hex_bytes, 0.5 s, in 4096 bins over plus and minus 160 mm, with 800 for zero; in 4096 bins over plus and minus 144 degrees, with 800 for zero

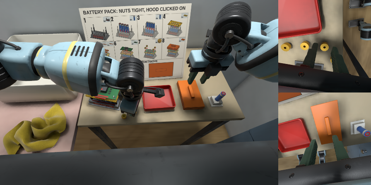R 209 373 289, 0 100 1, 100 0 6, 36. L -20 467 217, 0 100 1, -29 1 -96, 32. Base. Head -3 58. Camera 1298, 0 84 53, 100 0 0

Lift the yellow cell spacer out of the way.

800800800800800800ABA6A47AA3FC7FC7FF8F3337800800800800800
